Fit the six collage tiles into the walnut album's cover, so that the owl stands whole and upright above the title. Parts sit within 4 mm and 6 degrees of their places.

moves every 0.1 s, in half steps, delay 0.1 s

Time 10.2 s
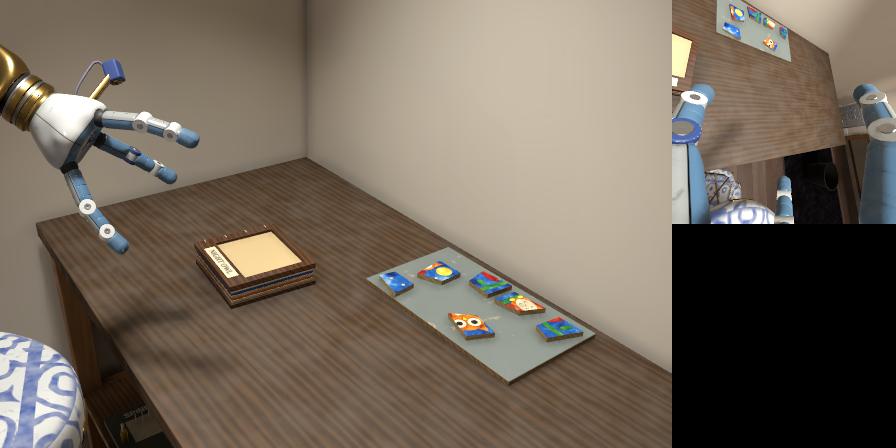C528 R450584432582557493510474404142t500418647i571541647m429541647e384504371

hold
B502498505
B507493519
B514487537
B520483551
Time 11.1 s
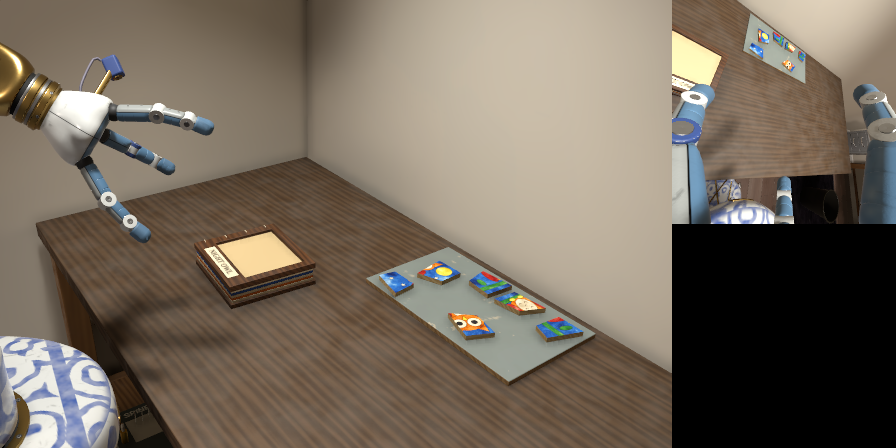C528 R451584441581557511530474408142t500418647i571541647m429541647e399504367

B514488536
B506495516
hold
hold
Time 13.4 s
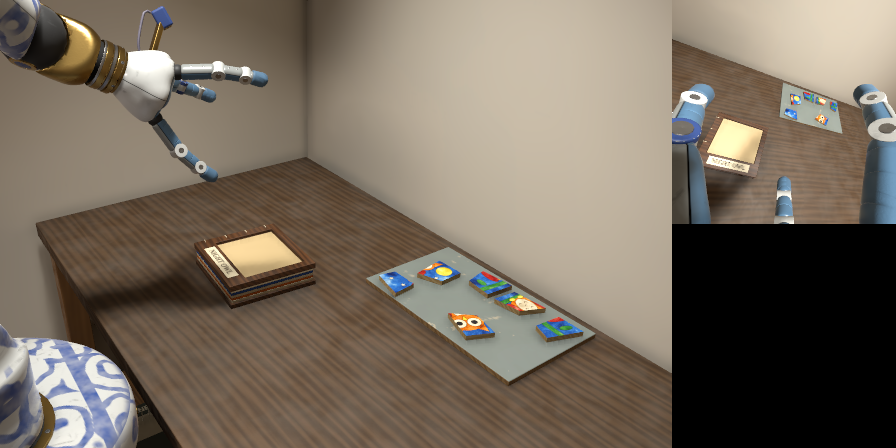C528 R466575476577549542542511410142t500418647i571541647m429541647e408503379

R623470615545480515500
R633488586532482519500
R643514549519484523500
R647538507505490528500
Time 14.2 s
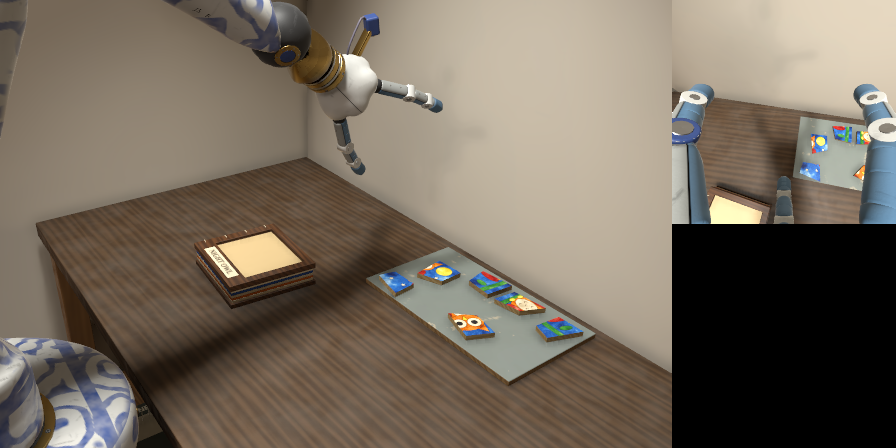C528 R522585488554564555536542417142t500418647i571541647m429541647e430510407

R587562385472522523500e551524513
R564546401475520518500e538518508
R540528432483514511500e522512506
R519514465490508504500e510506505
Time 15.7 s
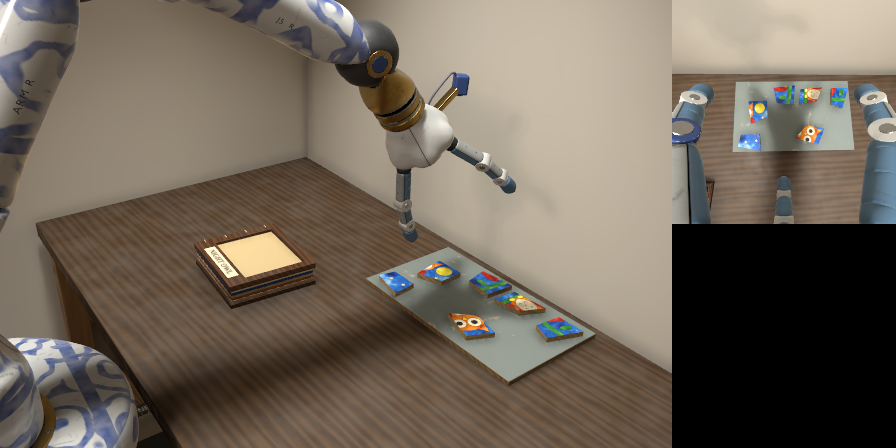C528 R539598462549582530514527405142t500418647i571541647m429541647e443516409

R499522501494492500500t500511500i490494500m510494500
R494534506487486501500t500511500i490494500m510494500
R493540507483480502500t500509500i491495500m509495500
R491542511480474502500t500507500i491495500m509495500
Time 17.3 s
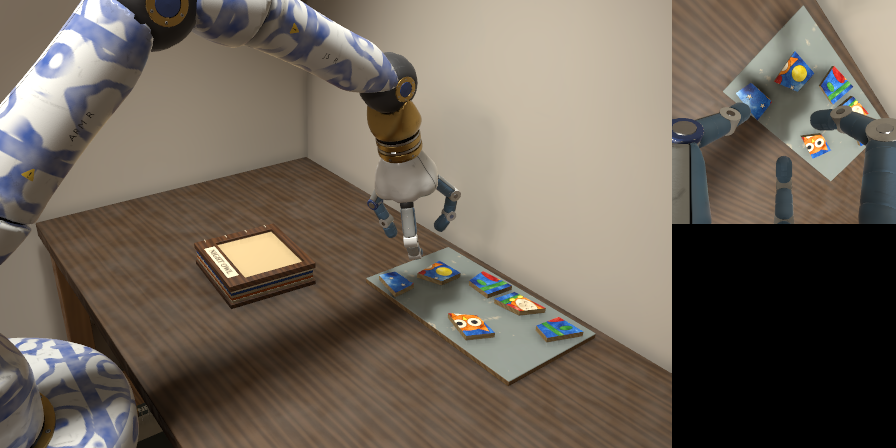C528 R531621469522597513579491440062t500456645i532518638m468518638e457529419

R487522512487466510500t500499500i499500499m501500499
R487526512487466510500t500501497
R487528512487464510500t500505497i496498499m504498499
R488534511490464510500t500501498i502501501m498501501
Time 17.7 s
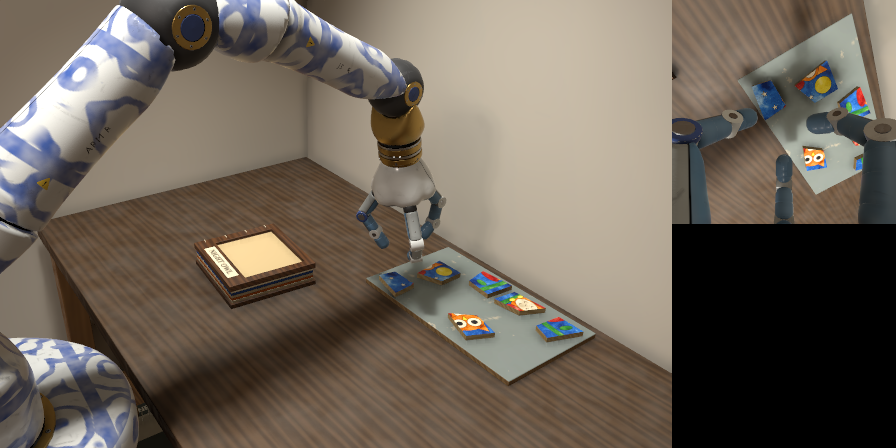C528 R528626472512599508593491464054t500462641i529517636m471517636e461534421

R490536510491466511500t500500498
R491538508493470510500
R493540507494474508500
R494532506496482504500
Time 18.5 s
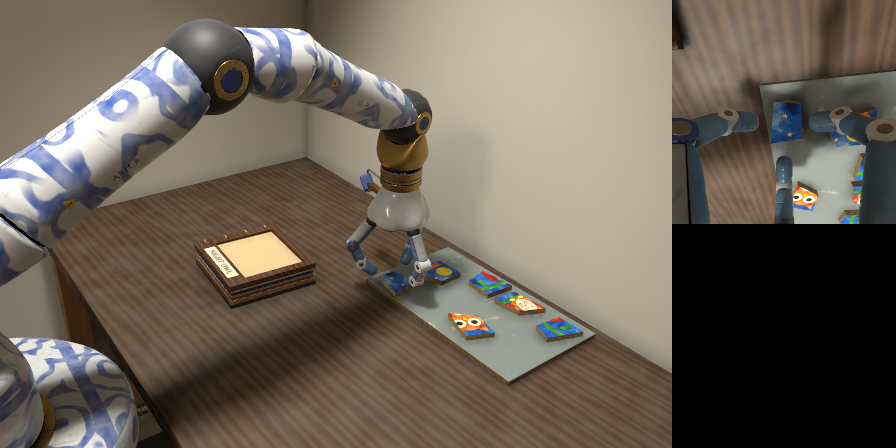C528 R525638474500600500600500498055t500464637i530518637m470518637e468547426

hold
R501506501
R503514503500498500500
R501520501
R500522500
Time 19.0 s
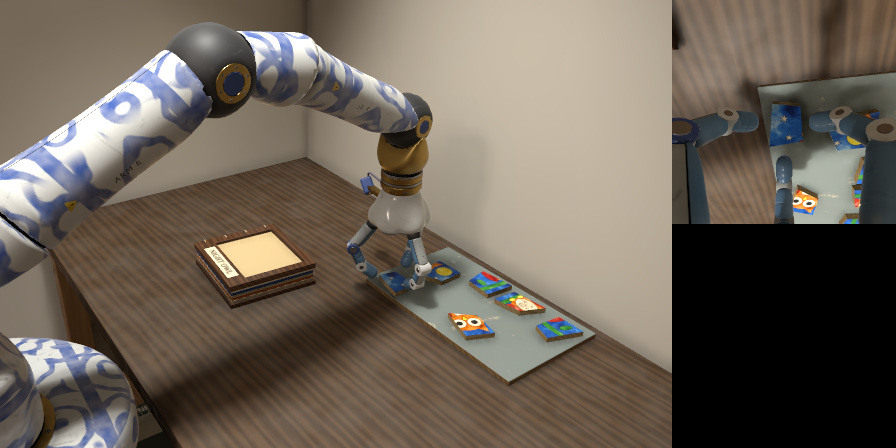C528 R525640475500600500600500499055t500464637i530518637m470518637e468548426

R501518499
R500514500
R500510500
R500510500
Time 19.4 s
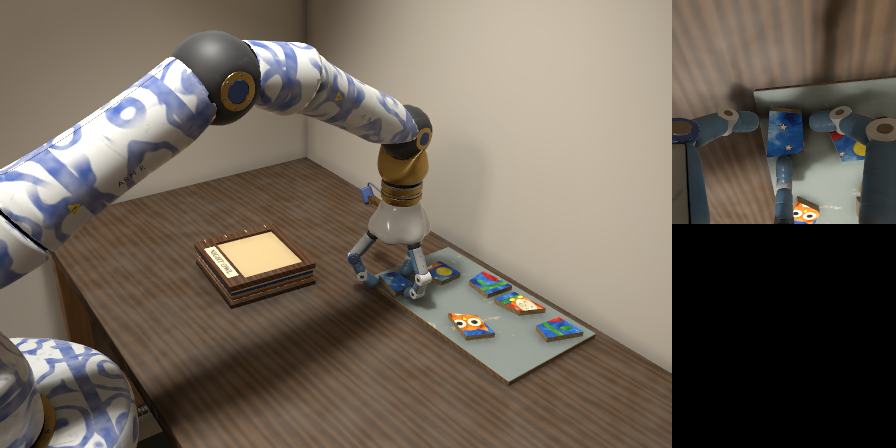C528 R525644475500600500600500499055t500464637i530518637m470518636e469550427

hold
hold
R499502501
R499496501t500502498i498499497m503499498
R499494501t500506496i496498496m504497497
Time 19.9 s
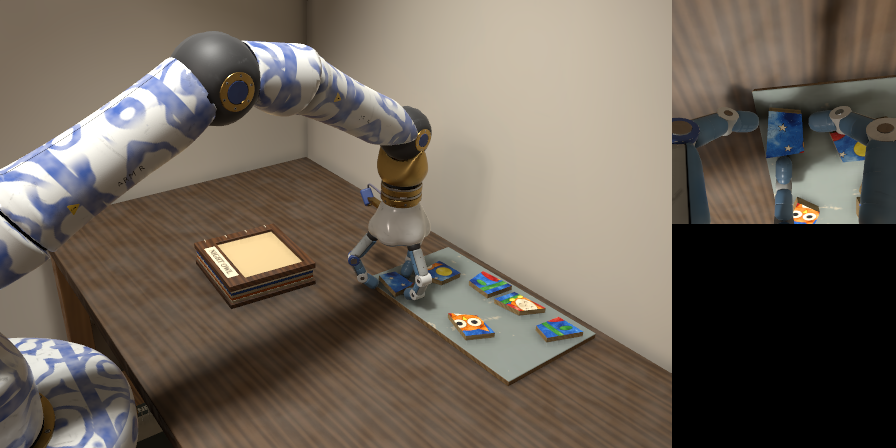C528 R525644475501600500600499499054t500464637i530518637m470517636e469550427

Rt500505496
Ri496498498m504498498
hold
Rt500501500
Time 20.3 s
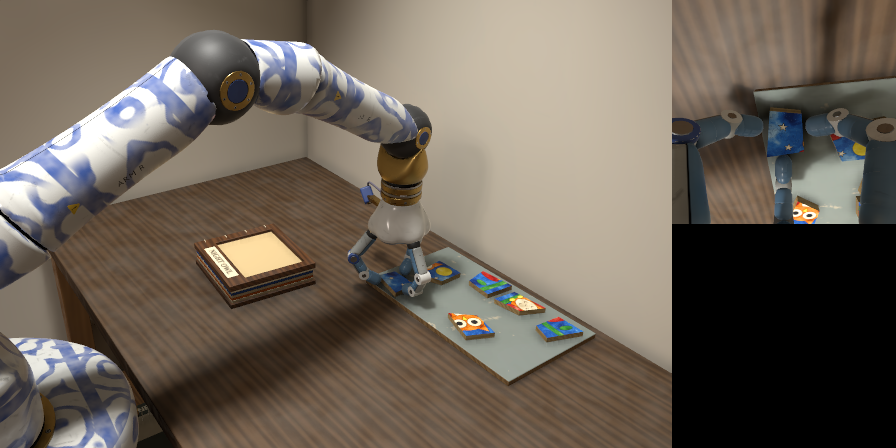C528 R525643475500600500600500499045t500470633i527515633m474515633e469550427

hold
Rt500498502i499499500m501499500
Rt500500501i496497498m504497498
Rt500502499i500499500m500499500
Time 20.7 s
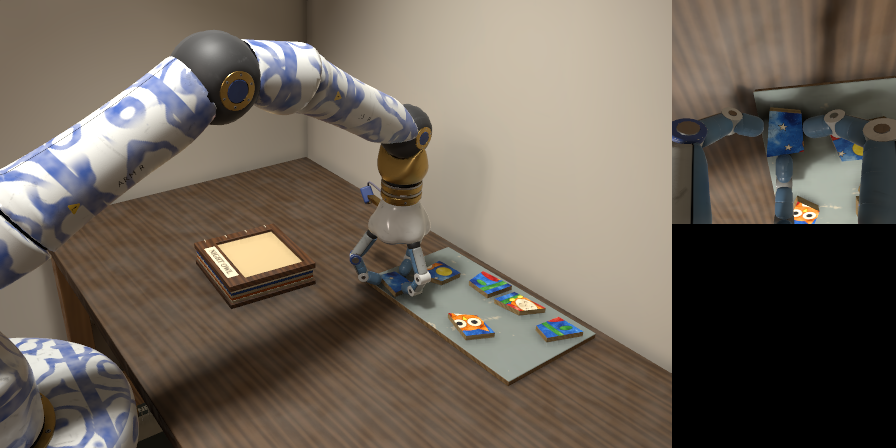C528 R525643475500600500600500499042t500469634i524514632m476514632e469550427

Ri501500501m499500501
Rt500502499i502501501m498501501
Ri500501500m500501500
R499504499t500502499i496498498m504498498
R499508499t500502500i498499500m502499500
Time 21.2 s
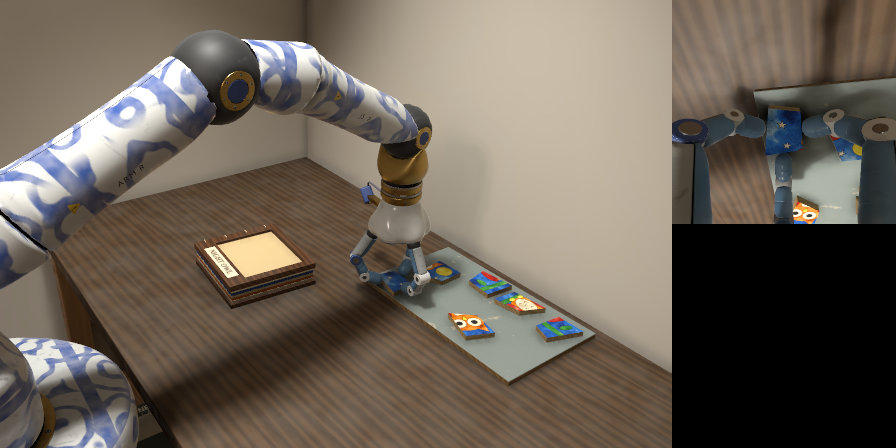C528 R525643475500600500600500499040t500472632i524514633m476514633e469549427

Rt500505500i496498500m504498500
Rt500499501i501501501m501500501
Rt500501499i498499499m502499499
Rt500503498i495496497m505497497
Ri496497498m503498498
Rt500502499i497498499m502499499
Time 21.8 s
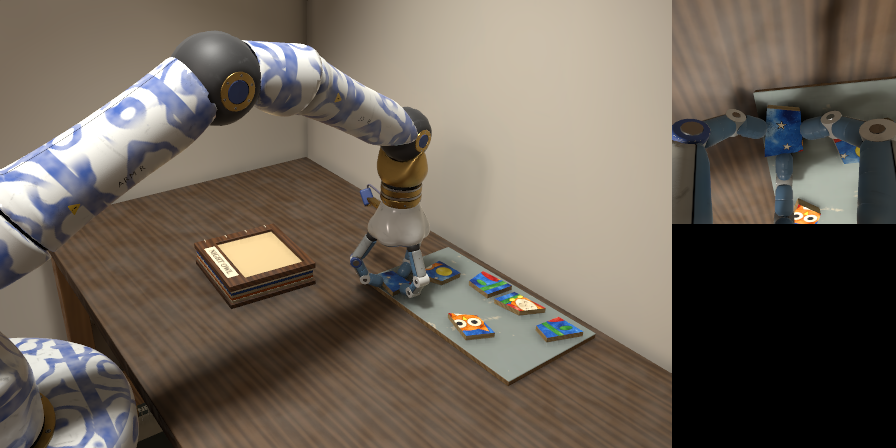C528 R525644475500600500600500499035t500473632i522513632m479512632e469550427

R500496500
R500490500
R500480500i497497498
R500474500m502498499
R500482500t500503499
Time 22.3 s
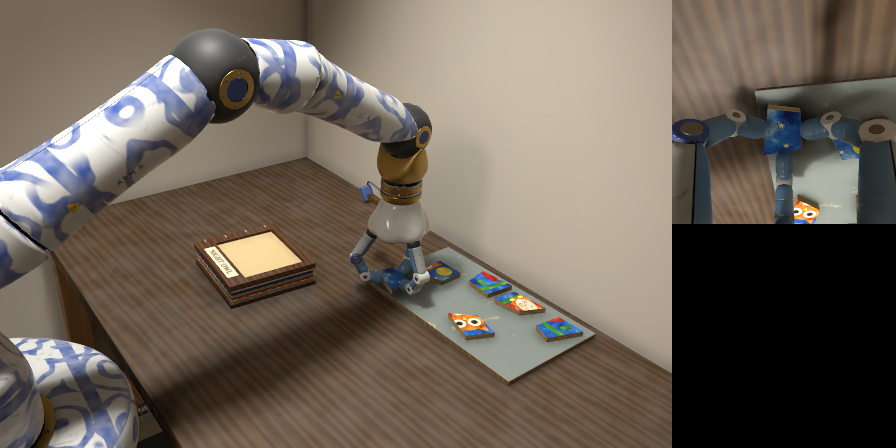C528 R525642475500600500600500499034t500473632i521513632m480512632e469549426

hold
hold
Ri497496498
R500496500500502500500
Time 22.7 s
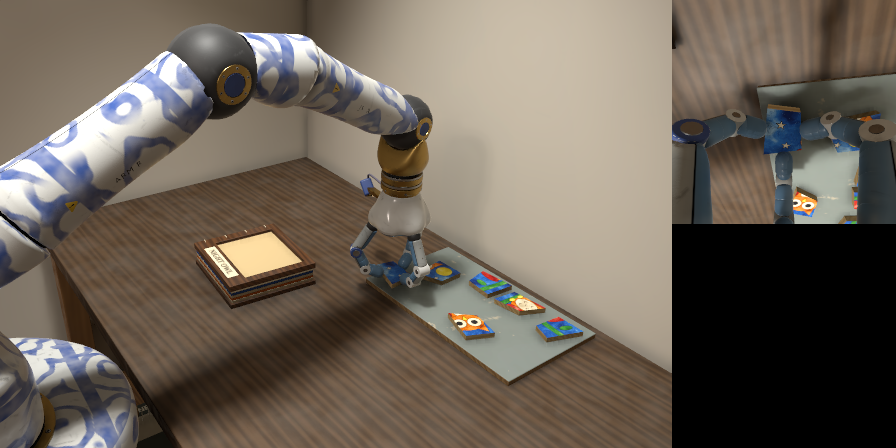C528 R525640475500600500600500499034t500473632i521513632m479512632e468548426

R493484504500506500500
R483468508500514500500t500504498
R464454515499528501500
R447448520498540504500
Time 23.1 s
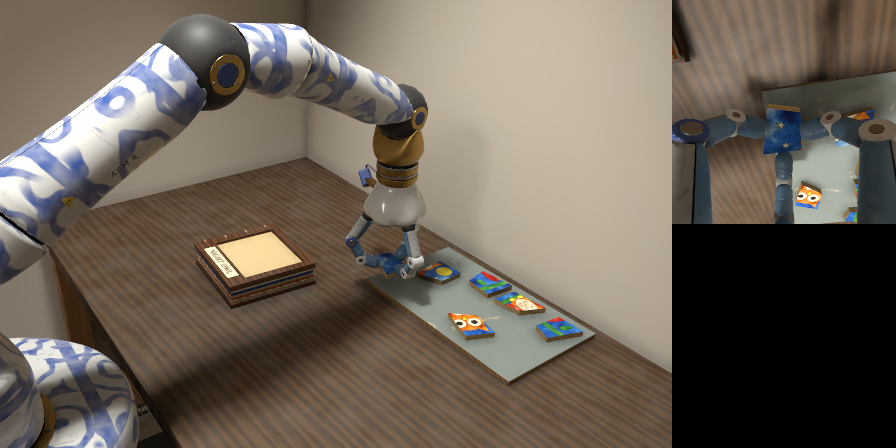C528 R523636476500600500600500491034t500473633i522513632m480512631e466546426

R428450529498552504500m503498499
R414458534497558503500i496495498
R407470539497562503500
R406482540497564503500
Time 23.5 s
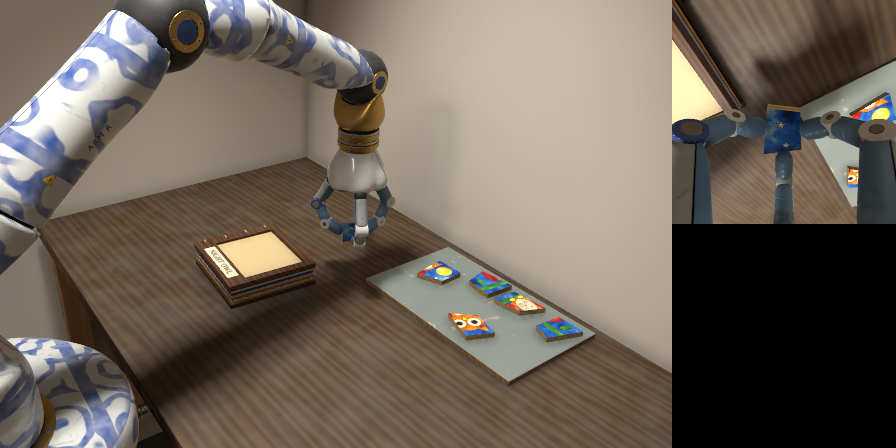C528 R507626482499600499589500454034t500473633i522513632m480512632e456536429

R406492540496566504500
R403500540496566504500
R403510540497566503500
R407520539497564503500
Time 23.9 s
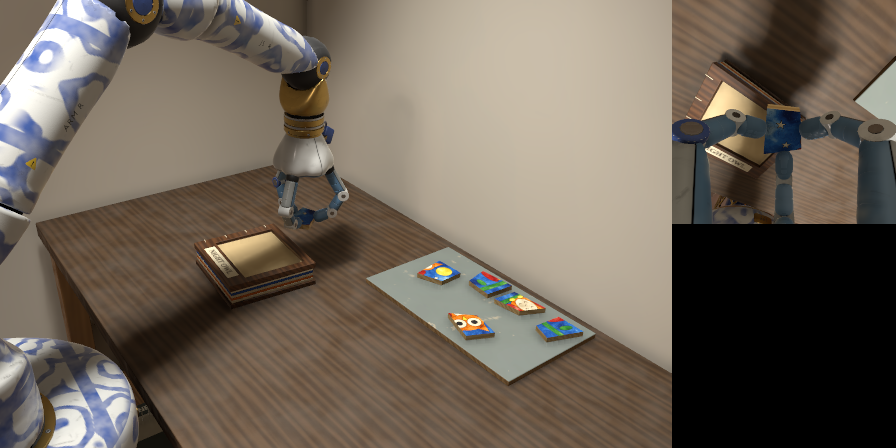C528 R486625491497600498556500417034t500473633i522513632m480512632e444532434

R420530532494556503500
R436534525496546501500
R456532517499534501500
R476524509499520501500
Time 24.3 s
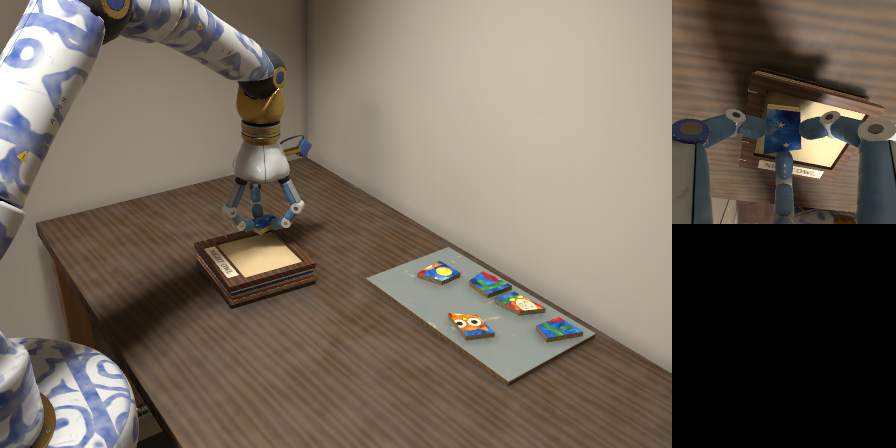C528 R471631498496600496521497402034t500473633i521512632m480512632e434533439

R490514504499510501500i497495497m501499499
hold
R500500500
hold
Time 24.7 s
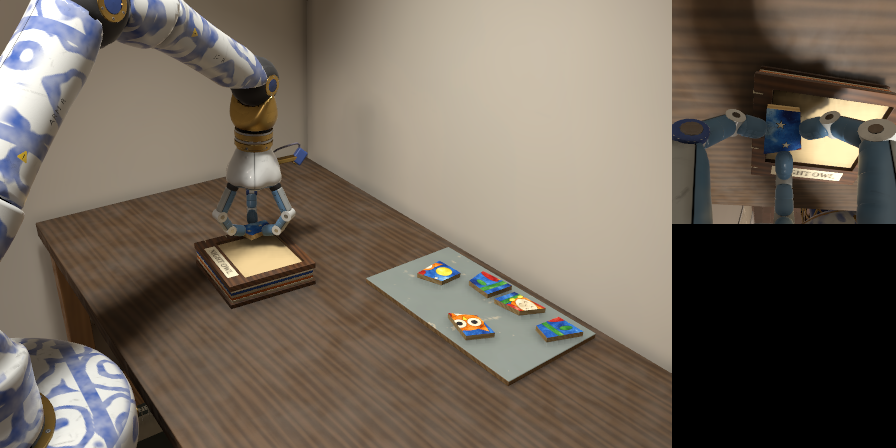C528 R469634498495600496514497401034t500473633i521512632m480512632e433534441

hold
R506502500500502500500
R511506500497502500500
R510514499497502500500
R504520499
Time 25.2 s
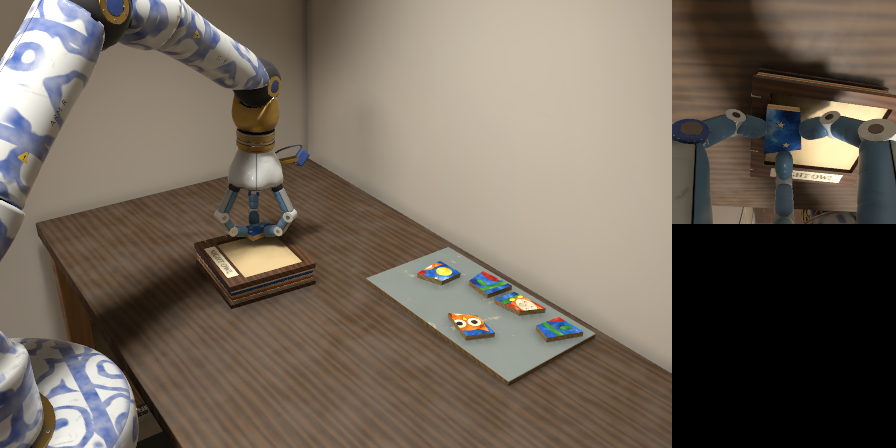C528 R470634499495600495513496401034t500473633i521512632m480512632e433535442

R499518499
R500512500
hold
R500508500
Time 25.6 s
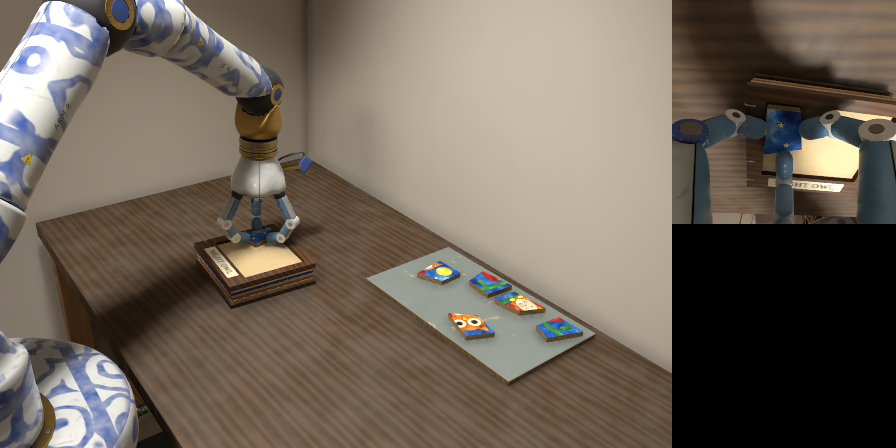C528 R470637498495600495513496401034t500473632i522512632m480512631e434537443

hold
hold
R501504504
R503500506499502501500t500503499i498496498m501499500
R503500506t500501500i499498500m500499500
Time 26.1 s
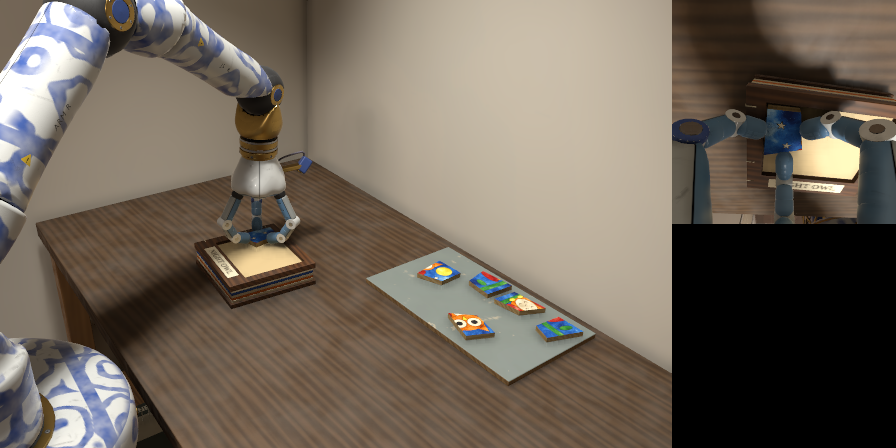C528 R471637499495600495513496401034t500473632i522513632m480512631e434537443

Rt500499500i501500500m499500500
Rt500498500i501501500m499501500
Rt500497500i502501500m498501500
hold
hold
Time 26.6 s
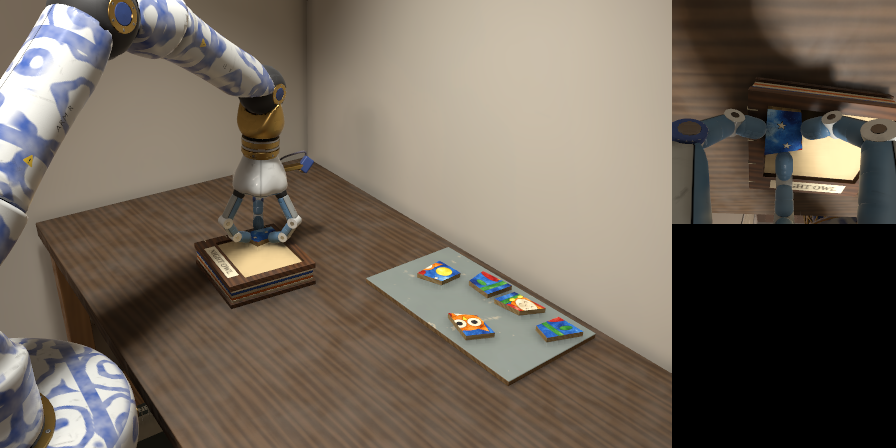C528 R471637499495600495512495401037t500472631i523514632m479513632e434538444

Rm499501500
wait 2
Rt500498501
R500498500
hold
R500494500t500499500
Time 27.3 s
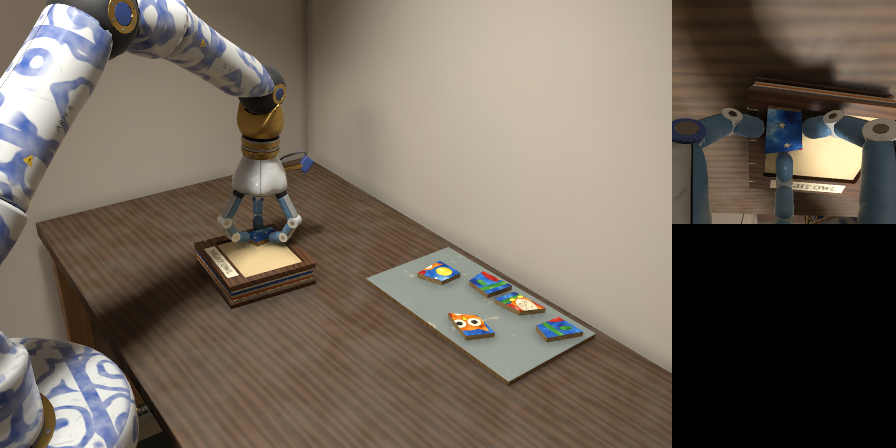C528 R471637499495600495512495401040t500470632i524514632m477514632e434537444

R500488500t500501500
R500480500i501500500m499501500
R500476500m498501500
R500482500i501501501m498501501
